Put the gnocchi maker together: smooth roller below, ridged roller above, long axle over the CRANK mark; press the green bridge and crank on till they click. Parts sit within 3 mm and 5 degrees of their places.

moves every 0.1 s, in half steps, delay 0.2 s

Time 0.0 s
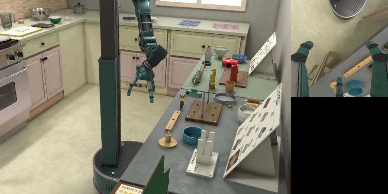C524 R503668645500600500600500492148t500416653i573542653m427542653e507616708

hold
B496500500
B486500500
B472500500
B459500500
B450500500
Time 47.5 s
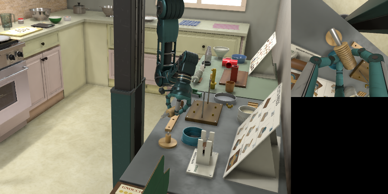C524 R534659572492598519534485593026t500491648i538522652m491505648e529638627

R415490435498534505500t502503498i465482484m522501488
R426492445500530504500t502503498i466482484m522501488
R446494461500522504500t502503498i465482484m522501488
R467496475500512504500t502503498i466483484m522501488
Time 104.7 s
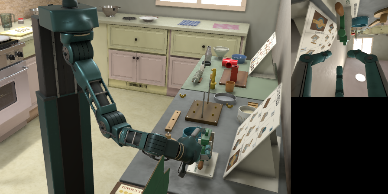C524 R555656510556516582434448555050t500467652i529517653m471517652e471649524

hold
hold
hold
hold
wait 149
done
